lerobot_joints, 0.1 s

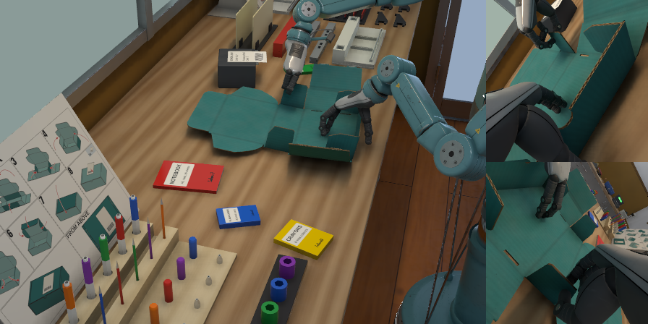R joints 74 21 -78 45 107 -57 -82, 616 -136 48, 21 0 -98, 4 100 0, 0, tips 18 38 106, 19 52 109, 6 44 64. L joints 33 9 -55 104 2 -87 36, 445 12 18, 1 11 -99, -95 31 3, 96, tips 16 8 123, 22 -106 124, 4 -107 125. Torso joints 350. Base. Camera 471 1474 879, 14 -82 -55, -99 -17 1
{"right_j1.pos": 74.3, "right_j2.pos": 21.4, "right_j3.pos": -77.7, "right_j4.pos": 45.5, "right_j5.pos": 107.5, "right_j6.pos": -56.7, "right_j7.pos": -81.6, "right_grip.pos": 0, "right_thumb_x.pos": 18.2, "right_thumb_y.pos": 37.8, "right_thumb_z.pos": 106.0, "right_index_x.pos": 19.4, "right_index_y.pos": 51.6, "right_index_z.pos": 108.5, "right_middle_x.pos": 6.2, "right_middle_y.pos": 44.2, "right_middle_z.pos": 63.9, "left_j1.pos": 33.2, "left_j2.pos": 9.2, "left_j3.pos": -54.6, "left_j4.pos": 103.6, "left_j5.pos": 2.3, "left_j6.pos": -87.1, "left_j7.pos": 36.5, "left_grip.pos": 100, "left_thumb_x.pos": 15.6, "left_thumb_y.pos": 8.3, "left_thumb_z.pos": 123.4, "left_index_x.pos": 21.5, "left_index_y.pos": -105.6, "left_index_z.pos": 124.0, "left_middle_x.pos": 4.1, "left_middle_y.pos": -106.5, "left_middle_z.pos": 125.0, "t1.pos": 349.5, "forward.pos": 0.0, "left.pos": 0.0, "turn_left.pos": 0.0}

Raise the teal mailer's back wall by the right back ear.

{"right_j1.pos": 74.2, "right_j2.pos": 27.4, "right_j3.pos": -79.3, "right_j4.pos": 58.1, "right_j5.pos": 104.1, "right_j6.pos": -52.8, "right_j7.pos": -74.1, "right_grip.pos": 0, "right_thumb_x.pos": 20.0, "right_thumb_y.pos": 53.5, "right_thumb_z.pos": 95.5, "right_index_x.pos": 22.7, "right_index_y.pos": 34.7, "right_index_z.pos": 95.7, "right_middle_x.pos": 6.2, "right_middle_y.pos": 45.0, "right_middle_z.pos": 62.7, "left_j1.pos": 33.6, "left_j2.pos": 8.5, "left_j3.pos": -54.1, "left_j4.pos": 99.9, "left_j5.pos": 5.5, "left_j6.pos": -87.8, "left_j7.pos": 35.2, "left_grip.pos": 100, "left_thumb_x.pos": 15.3, "left_thumb_y.pos": 6.9, "left_thumb_z.pos": 124.0, "left_index_x.pos": 21.6, "left_index_y.pos": -105.7, "left_index_z.pos": 124.0, "left_middle_x.pos": 7.1, "left_middle_y.pos": -103.7, "left_middle_z.pos": 128.0, "t1.pos": 348.8, "forward.pos": 0.0, "left.pos": 0.0, "turn_left.pos": 0.0}
